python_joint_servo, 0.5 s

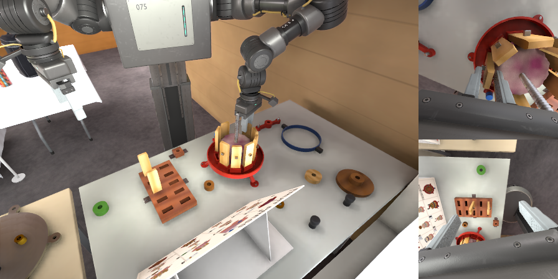R joints 135 36 -127 119 -67 27 -135, 460 -280 380, 0 0 -100, -84 -54 0, 110. L joints 98 34 -123 129 -63 -12 36, 390 245 149, 0 1 -100, 59 -81 0, 25. Torso joints 787. Base. Camera 1011 -44 669, -74 16 -65, 24 97 -3
right.servo_j([2.357, 0.633, -2.211, 2.082, -1.161, 0.472, -2.363])
right.gripper.move(0.110)
left.servo_j([1.715, 0.594, -2.151, 2.250, -1.105, -0.208, 0.627])
left.gripper.move(0.025)
torso.move(0.787)
base.move(0.000, 0.000, 0.000)

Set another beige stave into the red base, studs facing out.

right.servo_j([2.358, 0.635, -2.213, 2.079, -1.162, 0.473, -2.369])
left.servo_j([1.846, 0.527, -2.079, 2.337, -1.157, -0.087, 0.679])
left.gripper.move(0.029)
torso.move(0.786)
